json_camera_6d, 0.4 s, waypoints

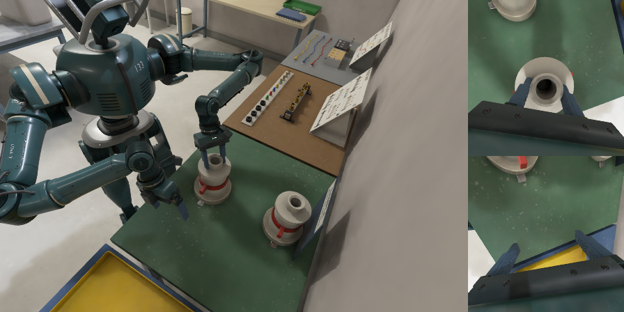R -193 162 705, 19 77 61, 86 18 -48, 110. L -68 23 840, 8 86 50, -86 31 -41, 55. Base. Camera 812, 11 -66 -74
{"right": {"position": [-0.193, 0.162, 0.705], "rotation": [0.479, -0.615, 0.627, 0.858, 0.177, -0.482], "gripper": 0.110}, "left": {"position": [-0.068, 0.023, 0.840], "rotation": [0.508, 0.399, -0.763, -0.858, 0.312, -0.408], "gripper": 0.055}, "base": [0.000, 0.000, 0.000]}

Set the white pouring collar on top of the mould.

{"right": {"position": [-0.193, 0.162, 0.705], "rotation": [0.479, -0.615, 0.627, 0.858, 0.177, -0.482], "gripper": 0.110}, "left": {"position": [-0.070, 0.024, 0.842], "rotation": [0.509, 0.395, -0.765, -0.858, 0.311, -0.409], "gripper": 0.076}, "base": [0.000, 0.000, 0.000]}
